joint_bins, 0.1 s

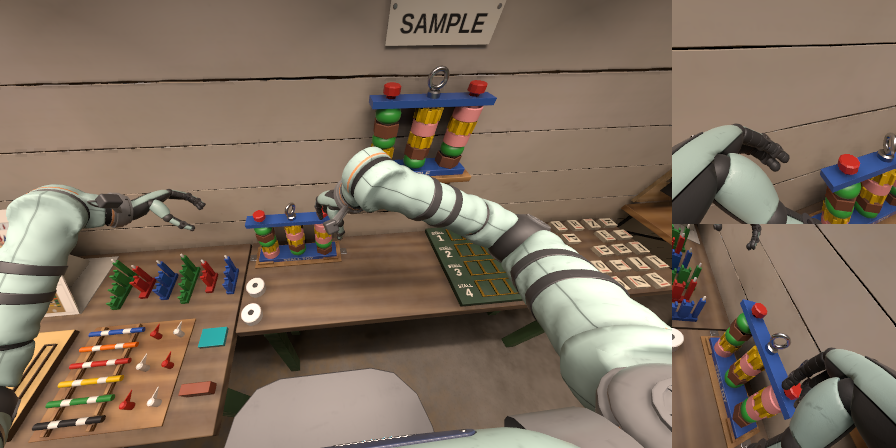R joints 60 36 -46 121 84 -111 85, 425 -28 261, 0 0 -100, 86 50 0, 41, tips 13 3 104, 13 76 106, 5 36 62. L joints 20 50 4 105 102 -82 57, 487 282 261, 0 -70 -72, -100 0 0, 60, tips 13 -3 105, 18 -75 106, 3 -76 105. Torso joints 353. Base. Head -6 46. Camera 90 -7 633, 67 -7 -74, -10 -99 0

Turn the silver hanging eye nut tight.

done
